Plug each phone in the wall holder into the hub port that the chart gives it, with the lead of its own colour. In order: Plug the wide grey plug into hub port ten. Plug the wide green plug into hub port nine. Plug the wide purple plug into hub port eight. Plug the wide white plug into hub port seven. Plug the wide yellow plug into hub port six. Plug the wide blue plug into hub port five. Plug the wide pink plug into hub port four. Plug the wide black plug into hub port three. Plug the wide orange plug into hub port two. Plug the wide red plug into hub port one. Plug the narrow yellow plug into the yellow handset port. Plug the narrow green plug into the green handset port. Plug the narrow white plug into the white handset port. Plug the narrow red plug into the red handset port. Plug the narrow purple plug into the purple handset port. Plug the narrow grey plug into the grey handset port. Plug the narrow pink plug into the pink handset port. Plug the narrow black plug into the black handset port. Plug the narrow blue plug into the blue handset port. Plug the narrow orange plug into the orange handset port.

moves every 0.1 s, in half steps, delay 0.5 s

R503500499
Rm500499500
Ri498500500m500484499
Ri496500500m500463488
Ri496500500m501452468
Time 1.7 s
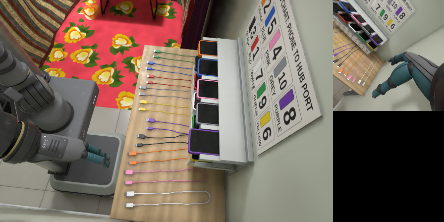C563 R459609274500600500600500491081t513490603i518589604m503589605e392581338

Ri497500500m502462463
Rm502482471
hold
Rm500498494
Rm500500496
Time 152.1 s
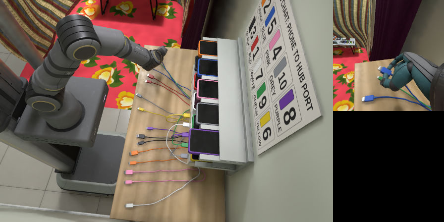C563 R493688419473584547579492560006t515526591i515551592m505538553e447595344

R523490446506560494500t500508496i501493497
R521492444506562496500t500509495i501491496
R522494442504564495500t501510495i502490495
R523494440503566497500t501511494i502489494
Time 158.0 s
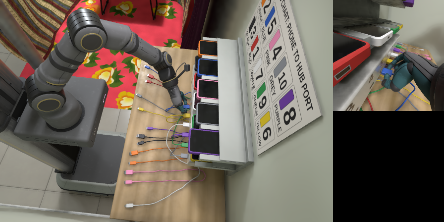C563 R527691350558581492490497401005t512527590i515552592m505538553e450601357

Rt506518490
hold
hold
hold
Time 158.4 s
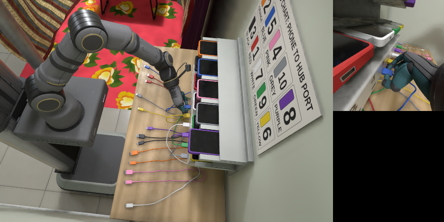C563 R528691350558581491490497401005t512527590i515552592m505538553e450602357

Rt507520489i505481487
R512500496
hold
R514502496
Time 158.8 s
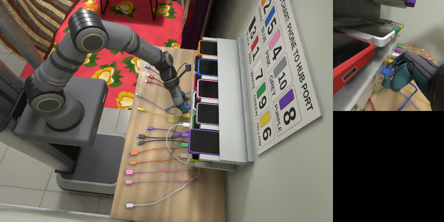C563 R528691350558581492490497401005t512527590i515552592m505538553e450602357

hold
hold
hold
hold
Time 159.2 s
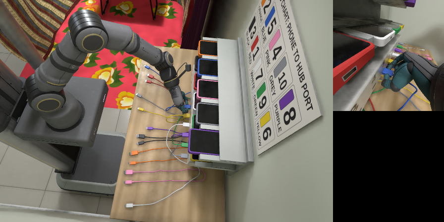C563 R528691351558581492490497401006t513527590i515552592m505538553e450602357

hold
R507500498t502511495i502489495
R503500499t499500500i500499500
R502498501t500499500i500501500
R502498501t500498500i500502500
R500494500t501497500i500503500
R498488499t500497500
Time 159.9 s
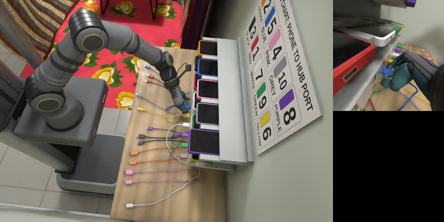C563 R528691351558581492490497401006t515526590i515552592m505538553e450602357

R492482499t500496500i499506499m500499504
R481476500t500498500i499504499m500500505
R461470497m500500506
R439464492499502504500m500500505
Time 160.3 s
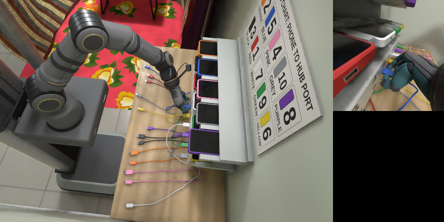C563 R528691351558581492490497401008t514525590i515553592m505538553e450601357

R421468464492504516500m500500504
R414478437486508533500m500499503
R416488407484510547500m500500502
R418496394485512556500
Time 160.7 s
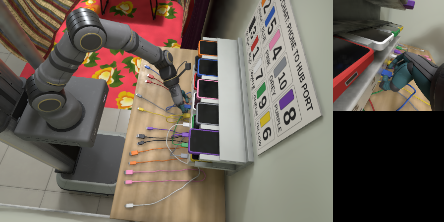C563 R527689351558581492490497401014t514521590i514558591m505537556e449600356

R420498383488512559500m500500501
R420500382494512561500
R421498380499510559500
R423500380503510558500
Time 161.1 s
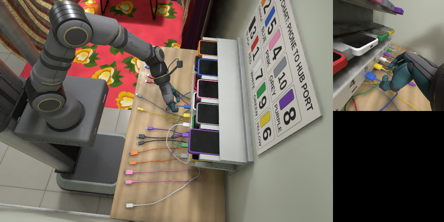C563 R516684347552585489489493401014t514521590i514558591m505537561e441593353

R423502380508510556500e488492466
R423508380513510555500e496496469
R422520382518508551500
R425534385520506547500
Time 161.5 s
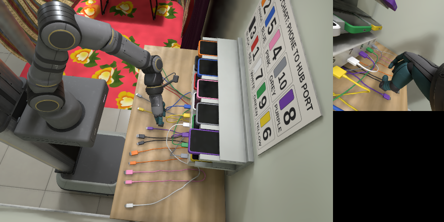C563 R501683329522596480487483402014t514521590i514558591m505537562e438589346

R436556402517506536500
R450574424512504525500
R468576451
R482566473
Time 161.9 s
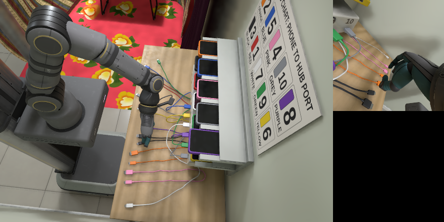C563 R486684310489598484487483402014t514521590i514558591m505536562e436588340

R494542487
R499522496
hold
hold
